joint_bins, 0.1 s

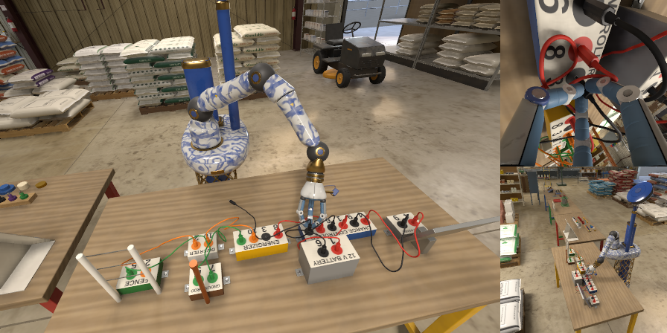R joints -59 57 -16 82 -34 36 99, 554 349 75, 53 -22 -82, 77 -29 57, 6, tips 0 -8 143, 12 4 146, -12 4 146. Torso joints 577. Base. Camera 1035 107 714, -80 8 -60, 14 99 -6

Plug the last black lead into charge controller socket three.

128 129 128 128 128 128 128 0 128 128 128 128 128 128 128 128 128 128 128 128 128
